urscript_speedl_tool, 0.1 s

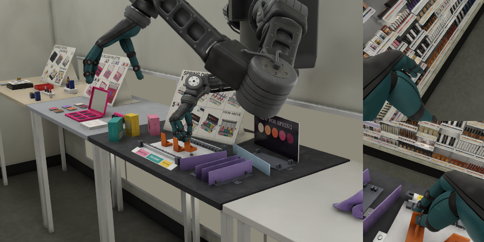R -2 530 1784, 20 94 -29, -83 0 -56, 0, tips 15 39 124, 25 51 126, 7 54 125, -10 43 56. L -166 185 1165, 0 100 0, 100 0 9, 96, tips 15 12 123, 21 -106 124, 4 -106 125, -12 -107 122. Base. Camera 617, -1 25 97, 100 4 0

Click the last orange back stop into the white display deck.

speedl(in_tool([-0.013, -0.005, 0.015, -0.17, -0.03, 0.12]), a=5) # right
rq_move(255) # right
set_thumb([0.000, 0.000, 0.000]) # right
set_index([0.000, 0.000, 0.000]) # right
set_middle([0.000, 0.000, 0.000]) # right
set_ring([0.000, 0.000, 0.000]) # right
speedl(in_tool([0.000, 0.000, 0.000, 0.00, 0.00, 0.00]), a=5) # left
rq_move(0) # left
set_thumb([0.000, 0.000, 0.000]) # left
set_index([0.000, 0.000, 0.000]) # left
set_middle([0.000, 0.000, 0.000]) # left
set_ring([0.000, 0.000, 0.000]) # left
set_base([0.000, 0.000, 0.00])
